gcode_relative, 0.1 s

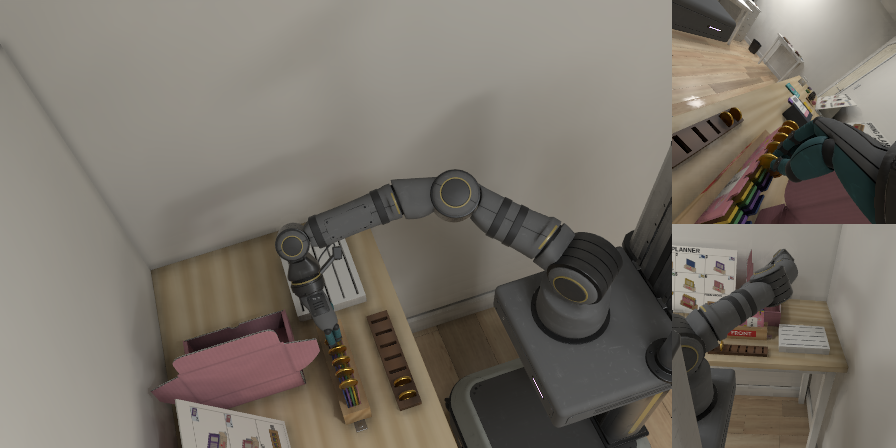R 520 -100 948, -1 11 -99, -5 99 11, 0, tips 13 35 104, 18 46 105, 5 46 105. Base. Camera 544 518 2195, -7 -57 -82, -95 28 -12

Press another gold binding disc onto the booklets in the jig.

G91 G1 X-0.4 Y0.0 Z-2.1
